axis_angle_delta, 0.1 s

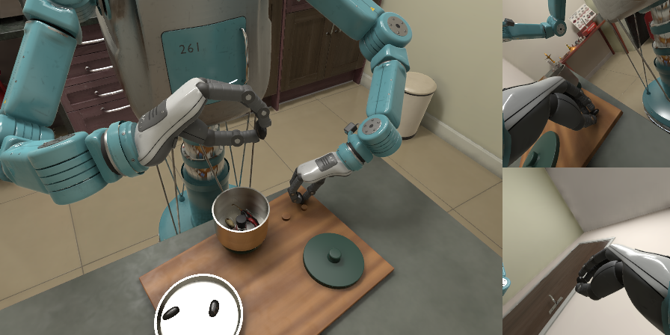R 529 -97 379, 31 87 -39, 7 39 92, 13, tips 15 34 124, 23 61 125, 6 61 125. L 424 93 34, -10 -18 -98, 20 96 -19, 7, tips 15 -35 125, 23 -58 125, 6 -58 126. Base. Camera 818 -258 633, -62 34 -70, 47 88 0

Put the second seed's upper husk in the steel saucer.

right position: 0.0 0.0 0.0; gripper: 0.0; thumb: 0.0 0.5 0.0; index: 0.0 -0.2 0.0; middle: 0.0 -0.2 -0.1
left position: 0.3 -0.1 0.0; gripper: 0.0; thumb: 0.0 -0.7 -0.2; index: 0.0 0.2 -0.1; middle: 0.0 0.4 -0.1
